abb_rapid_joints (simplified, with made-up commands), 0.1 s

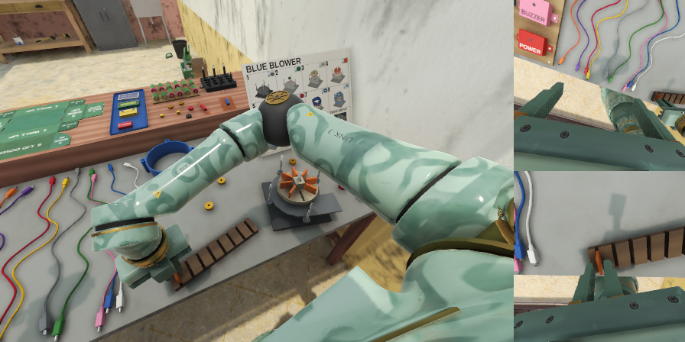R joints 93 4 -104 103 -127 93 66, 360 47 54, 0 0 -100, 12 -99 0, 16. L joints 110 64 -80 105 154 -139 96, 448 347 292, 0 0 -100, 0 -100 0, 110. Torso joints 307. Base. Head -31 47. Camera 147 -41 522, 58 -35 -73, -51 -86 0
T_ROB_R: MoveAbsJ [92.6,3.9,-103.6,102.9,-126.6,93.0,65.9], v10, fine, tool0;
T_ROB_R: g_MoveTo 15.8;
T_ROB_L: MoveAbsJ [110.2,64.2,-79.9,104.8,154.3,-139.4,96.4], v10, fine, tool0;
T_ROB_L: g_MoveTo 110.0;
Set_torso [306.6];
Set_base [0.0,0.0,0.0];
Set_head [-31.0,47.0];

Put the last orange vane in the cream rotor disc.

T_ROB_R: MoveAbsJ [91.1,3.8,-104.7,102.1,-127.8,91.7,66.3], v100, fine, tool0;
Set_base [0.0,-0.1,0.0];
Set_head [-30.9,47.1];
